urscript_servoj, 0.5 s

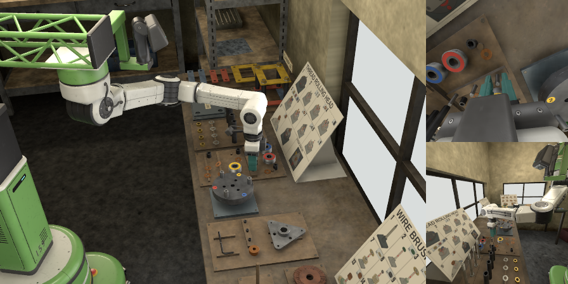R joints -74 70 90 82 -70 -87 -9, 784 244 848, 0 0 -100, 0 -100 0, 22. Torso joints 429. Base. Camera 944 -1156 1962, -17 80 -58, 98 18 -5
servoj([-1.2838, 1.2224, 1.5761, 1.4297, -1.2250, -1.5204, -0.1568])
rq_move(195)
set_torso([0.429])
set_base([0.000, 0.000, 0.0000])

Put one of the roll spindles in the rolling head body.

servoj([-1.2839, 1.2194, 1.5773, 1.4298, -1.2219, -1.5191, -0.1579])
rq_move(254)
set_base([0.000, 0.000, -0.0004])
